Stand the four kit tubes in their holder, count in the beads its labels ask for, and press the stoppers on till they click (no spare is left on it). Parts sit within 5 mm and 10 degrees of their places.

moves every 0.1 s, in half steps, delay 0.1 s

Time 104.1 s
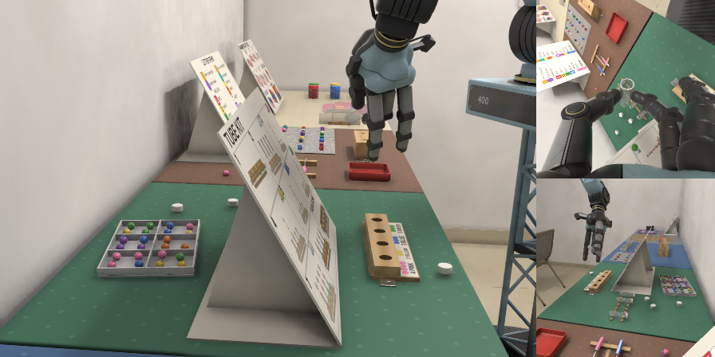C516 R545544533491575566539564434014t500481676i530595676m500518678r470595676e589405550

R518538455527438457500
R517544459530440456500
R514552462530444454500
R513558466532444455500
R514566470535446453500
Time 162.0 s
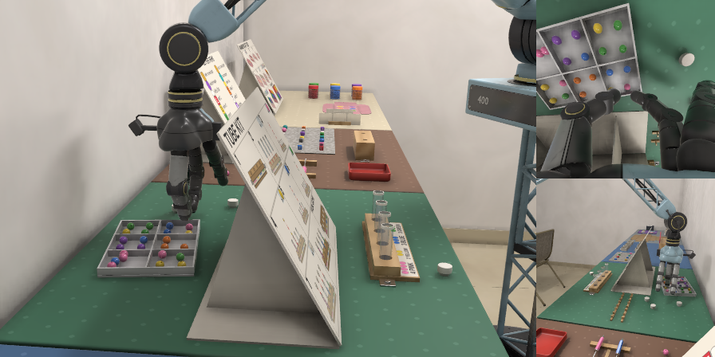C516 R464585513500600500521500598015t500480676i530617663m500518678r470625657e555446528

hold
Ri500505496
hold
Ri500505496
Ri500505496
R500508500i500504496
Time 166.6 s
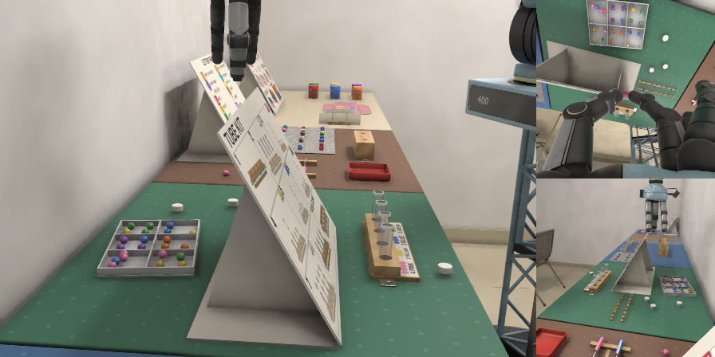C516 R489521506499600499490501599008t500483676i530615664m500515678r470616664e589408538

R616500466502482499500
R616526459500482498500
R608546456500482498500
R598560455500482498500
R589572451500482498500
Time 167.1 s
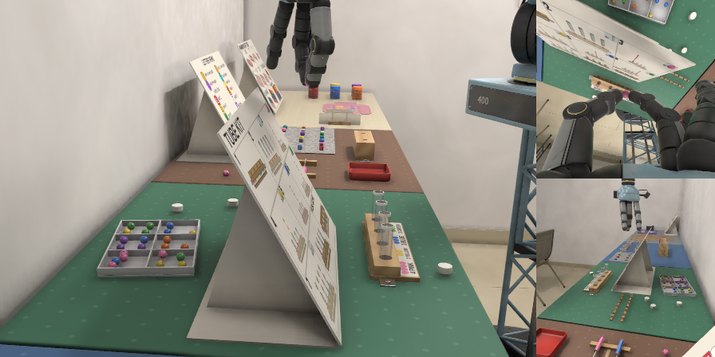C516 R518525496499600500473500596008t500483676i530615664m500515678r470616664e608398542

R581580449500482498500
R574586447500484498500e493514469
R568590445500486500500e487520464
R559594447500488500500
R552598449498488500500
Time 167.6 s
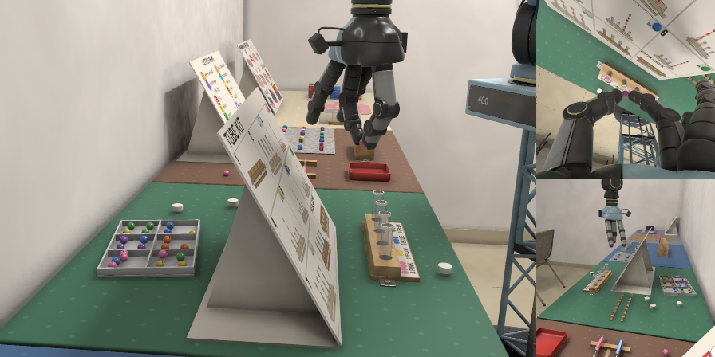C516 R537545483500600500460500592008t500483676i530615664m500515678r470616664e608401534

R541596459498490500500
R528588470500494500500
R517568482
R507546489498498500500
R503524497
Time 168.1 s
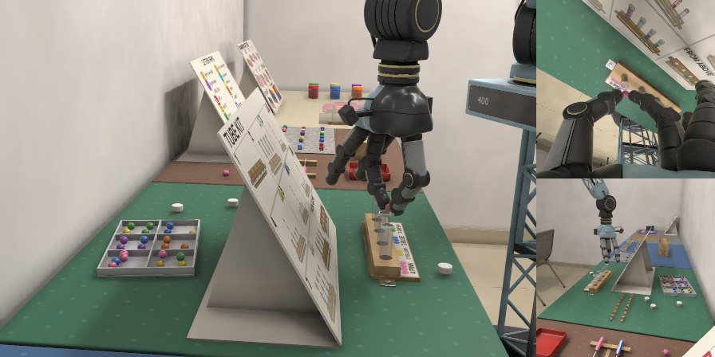C516 R547569473500600501454499589008t500483676i530615664m500515678r470616664e602410521

hold
R500502502
hold
hold
hold
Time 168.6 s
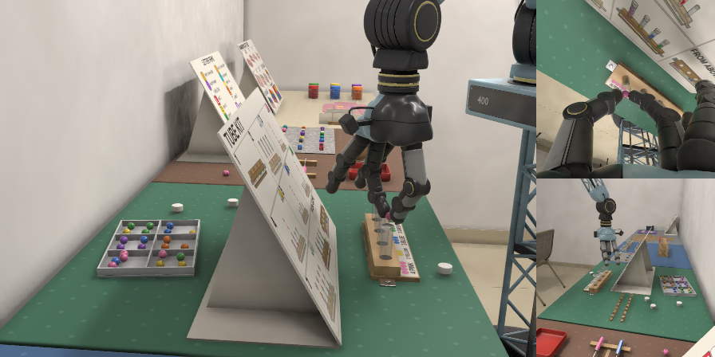C516 R547572473500600500453500588008t500483676i530615664m500515678r470616664e600411519

R500498500
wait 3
R496504499
R494508499
R496510499
R498508500m500498499
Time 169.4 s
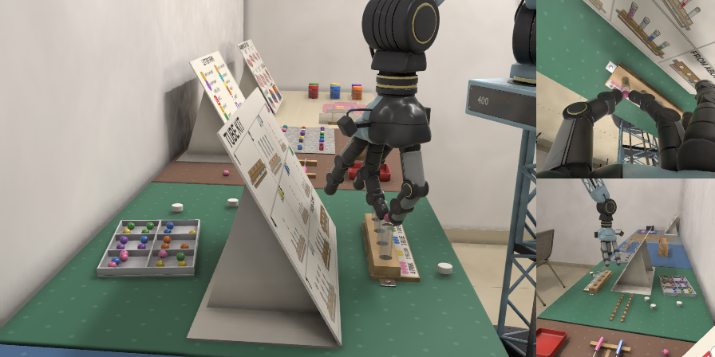C516 R546573473501600500453500588008t500483676i530615664m500515678r470616664e600412519

R500506502t500501500m500499500
R500506502t500499500m500501500
hold
Rt500499500m500501500
Rt500497500i500503498m500503500r500503498
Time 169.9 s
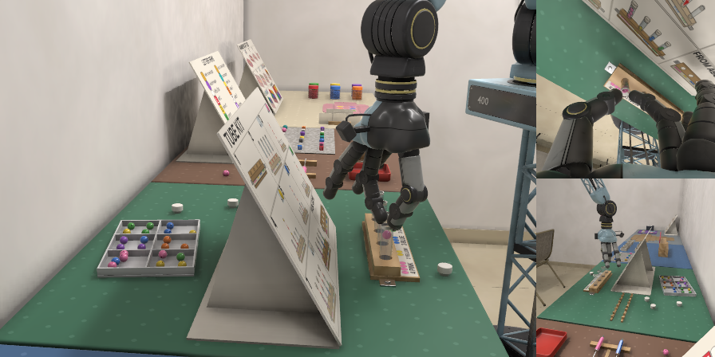C516 R546575473500600500453500588009t500483676i530615664m500516678r470616664e599413518

Ri500506496r500506495
Ri500507495r500506495
Ri500505496r500505495
Rt500499500i500503497
Rr500503498
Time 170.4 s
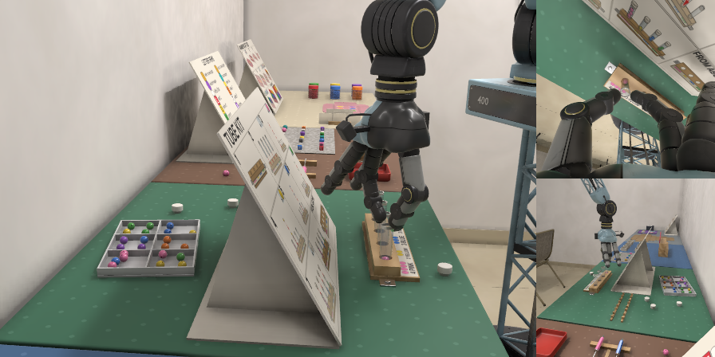C516 R546575473500600500453500588015t500480676i530623659m500518678r470622659e599413518

R500496500i500503497
R500482500i500505496
R500462500
R494434500i500503497
R485408502
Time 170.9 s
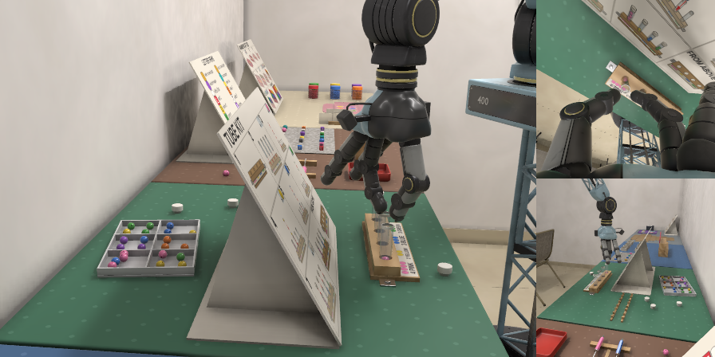C516 R546569473500600500453500588015t500479676i530625657m500518678r470625657e601411520

R472390505
R459384508
R442388508
R427394510
R415404511
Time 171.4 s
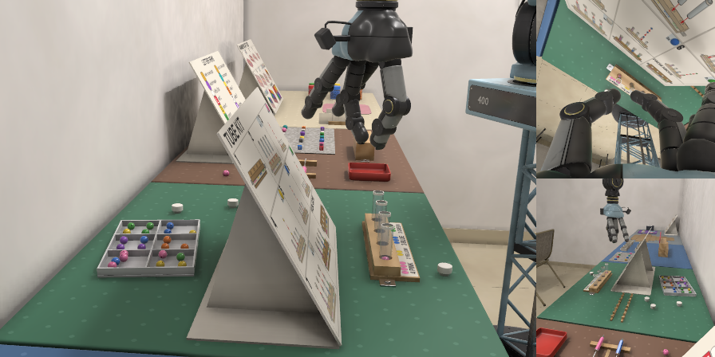C516 R537543474500600499453500588015t500479676i530625656m500518678r470625657e608402531

R404414513
R394428512
R383440513
R377458512
R373478511
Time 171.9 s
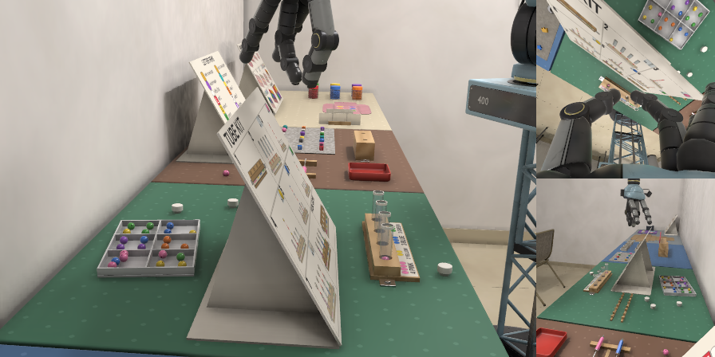C516 R508520478500600500453500588015t500479676i530625656m500518678r470625657e601404534

R372506508
R374530507
R383560505
R398582503
R415602501498502501500
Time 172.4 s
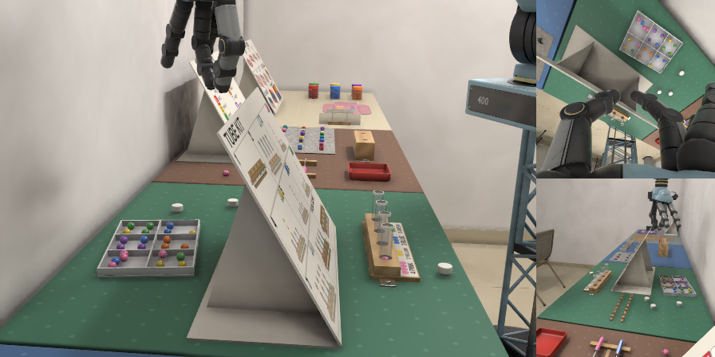C516 R480524480501600500453500588015t500479676i530625656m500518678r470625657e579421528

R430612501
R444622500
R455628499
R466630497
R473630499
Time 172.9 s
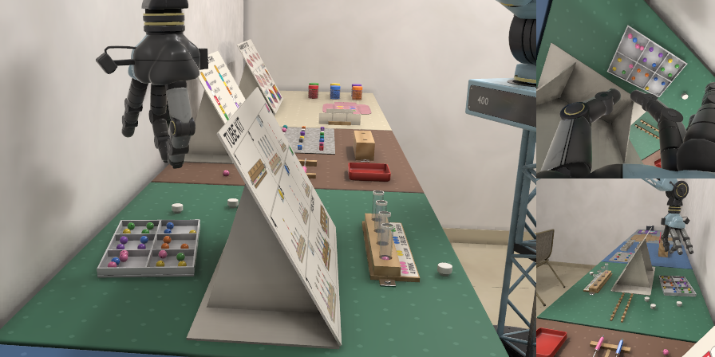C516 R461556480502600500453501588015t500479676i530625656m500518678r470625657e561443523

R484622500
R490610499
R496582499e478540498
R498556500
R500528502
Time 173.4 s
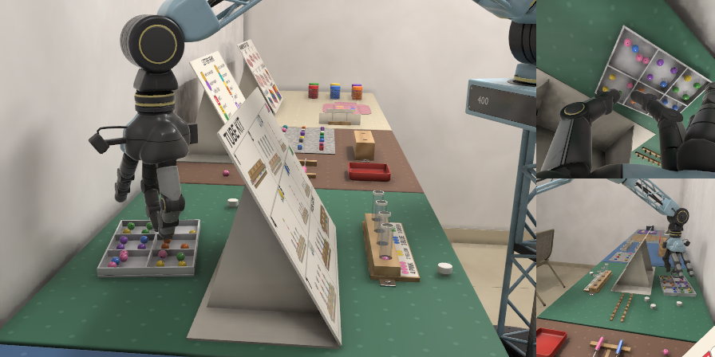C516 R457581480501600500453501588015t500479676i530625656m500518678r470625657e552459520

hold
hold
hold
hold
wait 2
R504510499
